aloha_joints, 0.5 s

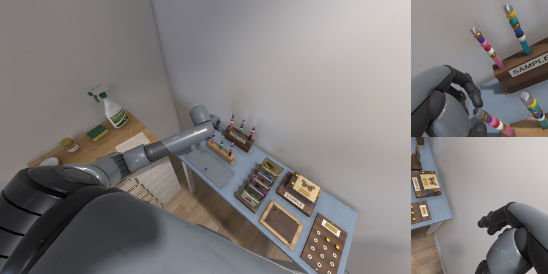R joints 62 138 -79 68 -43 86 112, 253 -680 1362, -25 -12 -96, 93 24 -28, 96, tips 17 -13 122, 29 106 123, 6 107 125, -18 107 121. L joints 19 37 -37 101 17 -64 43, 593 177 958, -1 0 -100, -100 8 1, 10, tips 17 -28 107, 26 -65 109, 6 -43 74, -13 -40 66. Torso joints 813. Base. Head 22 53. Camera 118 29 1559, 56 22 -80, 37 -93 0
[0.332, 0.639, -0.654, 1.769, 0.292, -1.125, 0.747, 0.10, 0.017, -0.028, 0.107, 0.026, -0.065, 0.109, 0.006, -0.043, 0.074, -0.013, -0.040, 0.066, 1.077, 2.411, -1.379, 1.185, -0.750, 1.504, 1.956, 1.00, 0.017, -0.013, 0.122, 0.029, 0.106, 0.123, 0.006, 0.107, 0.125, -0.018, 0.107, 0.121, 0.813, 0.000, 0.000, 0.000, 0.381, 0.923]

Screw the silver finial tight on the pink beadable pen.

[0.423, 0.228, -0.591, 1.474, -0.220, -1.714, 1.568, 0.11, 0.017, -0.028, 0.107, 0.026, -0.065, 0.109, 0.006, -0.043, 0.075, -0.013, -0.040, 0.067, 1.077, 2.412, -1.378, 1.187, -0.750, 1.504, 1.957, 1.00, 0.017, -0.013, 0.122, 0.029, 0.106, 0.124, 0.006, 0.107, 0.125, -0.018, 0.107, 0.121, 0.813, 0.000, 0.000, 0.000, 0.380, 0.922]
